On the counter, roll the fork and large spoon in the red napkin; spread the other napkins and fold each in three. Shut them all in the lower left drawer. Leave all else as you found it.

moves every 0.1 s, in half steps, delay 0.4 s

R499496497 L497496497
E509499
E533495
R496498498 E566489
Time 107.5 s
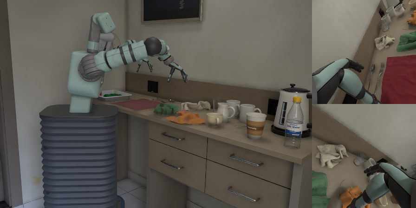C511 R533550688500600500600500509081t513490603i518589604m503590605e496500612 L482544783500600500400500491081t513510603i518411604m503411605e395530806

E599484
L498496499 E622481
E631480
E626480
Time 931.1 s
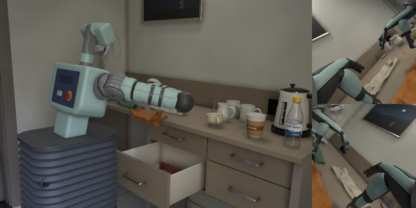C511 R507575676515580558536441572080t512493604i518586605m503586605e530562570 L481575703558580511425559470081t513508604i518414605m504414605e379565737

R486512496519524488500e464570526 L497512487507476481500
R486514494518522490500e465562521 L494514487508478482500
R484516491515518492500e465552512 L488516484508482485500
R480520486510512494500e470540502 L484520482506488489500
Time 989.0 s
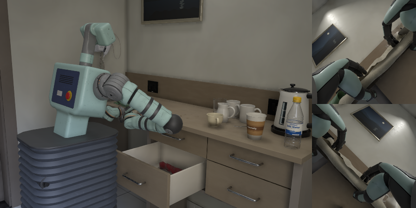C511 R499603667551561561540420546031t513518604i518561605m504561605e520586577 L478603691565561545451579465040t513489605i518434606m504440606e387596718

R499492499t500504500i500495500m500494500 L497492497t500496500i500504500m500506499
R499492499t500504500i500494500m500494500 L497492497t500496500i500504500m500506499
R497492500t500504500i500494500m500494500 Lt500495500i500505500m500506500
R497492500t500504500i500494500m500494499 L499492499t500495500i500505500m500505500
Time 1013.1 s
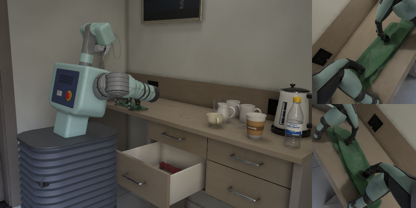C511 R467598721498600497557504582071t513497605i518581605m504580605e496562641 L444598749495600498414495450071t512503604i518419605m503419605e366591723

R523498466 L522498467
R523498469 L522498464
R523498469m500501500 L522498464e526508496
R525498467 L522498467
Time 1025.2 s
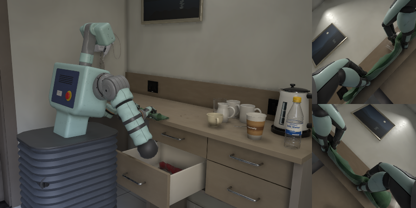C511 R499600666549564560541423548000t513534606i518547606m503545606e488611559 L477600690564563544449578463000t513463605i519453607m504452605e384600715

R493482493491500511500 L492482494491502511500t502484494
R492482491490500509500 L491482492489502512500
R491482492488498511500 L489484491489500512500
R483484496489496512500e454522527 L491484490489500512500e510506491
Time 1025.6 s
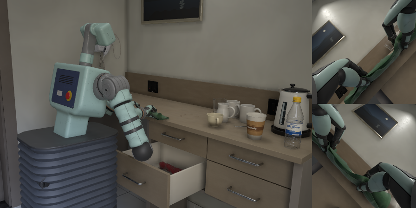C511 R499598665545569557545427552000t513534606i518547606m503545606e487613561 L476598689561569540445573460000t512463605i519454607m504453605e385600715

R479486497491496511500e354548541 L491486490492502509500e509504495
R495490491493500507500e313542546 L492490494494502505500
R503494492i499489496e389514529
Re468502509 L497496500
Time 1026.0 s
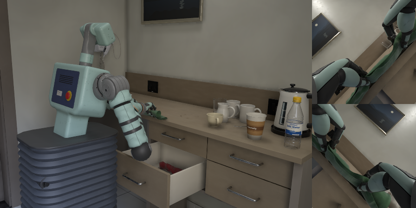C511 R497595664539576552549435558000t512534606i518547606m503545606e485614564 L474595688555576535439565455000t512463605i519454607m504453605e386601713

hold
L500498497501500501500
hold
hold
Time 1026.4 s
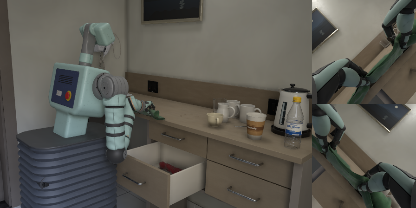C511 R495594663535580549552440561000t512535606i518546606m503544606e456621572 L473594687553579531436561453000t512463605i519454607m504453605e387602712

hold
hold
hold
R499498499
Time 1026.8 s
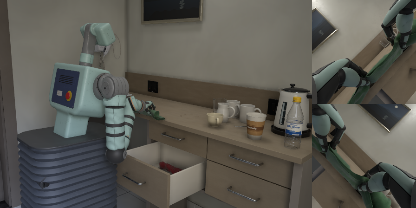C511 R496594663535580549552440561000t512535606i518545606m503544606e456621572 L473594686552579531435561454000t512463605i519454607m504453605e387602711

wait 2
R499500499e509500498 L499500499499500501500
R497504497499500501500e514500495 L500502497
R496508496497500503500e517498493 L499506496497500503500
R498512494496500504500e516498491 L498512494496500504500
R496516493494500508500e515498490 L495518491494500505500
R496520490492498509500e515498487 L496522490494502508500
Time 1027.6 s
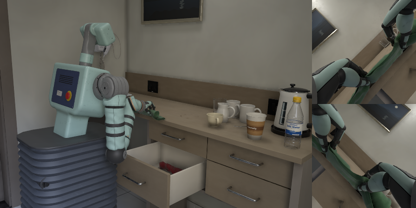C511 R496595663535580549552440561000t512535606i518545606m503544606e458621571 L473594686552580531435560453000t512463605i519454607m504453605e387603711

R499524487493498507500e521496481 L499524487492502509500
R504528486493498507500e517498477 L501526486491500508500
R507530483492498509500e507496478 L507530483491502508500
R510532481492498509500e496498477 L510532481492502509500
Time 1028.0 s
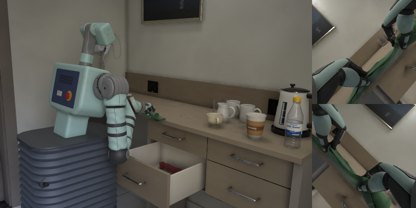C511 R495598662532583546554444563000t512535606i518545606m503544606e460620569 L472597685549582528433557451000t512463605i519454607m504453605e386604710

R513532478493498507500 L511532479494502508500
R513532478493500507500 L513532478494502508500
R514530477492500509500 L517530477493502507500
R520530474491498508500 L518528476493502507500
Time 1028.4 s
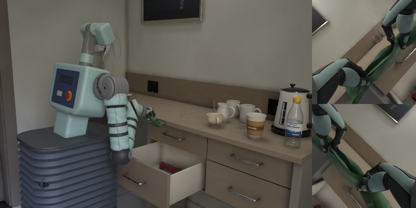C511 R496605658525588541557452567000t512535606i518545606m503544606e462619563 L473605682543588521429548449000t512463605i519454607m504453605e387606707

R529524469493498507500 L526522469494502508500e531504481
R535518464494500505500 L535518464495502507500e541504474
R538516461494500505500 L541516461495500507500e546504467
R541516461493500504500 L542514460495500507500e546502464
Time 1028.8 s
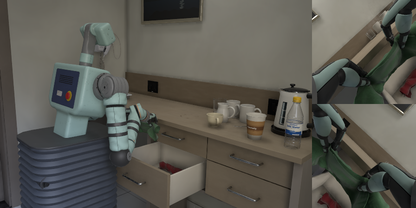C511 R499613653519591536559460570000t512535606i518545606m503544606e464618557 L477613677538591516425541447000t512463605i519454607m504453605e390608703

R542514460493500504500 L541514458495500507500e546500464
R542514460494500505500 L538514461494500505500e543498467
R539518465496500504500 L537518467494500505500e538494474
R534524475494500502500 L534524475496502504500
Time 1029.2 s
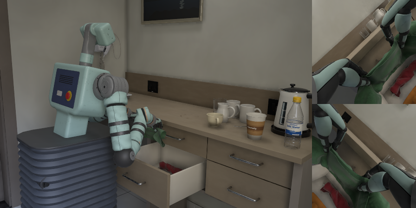C511 R507618645515594532560466573000t512535606i518545606m503544606e470614548 L485618669533594513423534446000t512463605i519454607m504453605e400609695

R528532486494500502500 L528530486497502503500
R524538494496498501500 L523538496497502503500
R521540500499498501500 L523540501499504501500
R520542501499498501500 L521540503499504501500
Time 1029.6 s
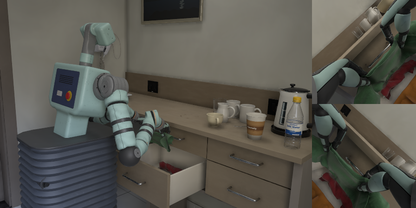C511 R516622638512595528561471574000t512535606i518545606m503544606e474610542 L493622661528595510422529445000t512463605i519454607m504453605e406608690

R517536501499498501500 L515534502e514490509
R514526501499498501500 L511526501499502501500
R508516501 L508518501
R503508500 L504510502
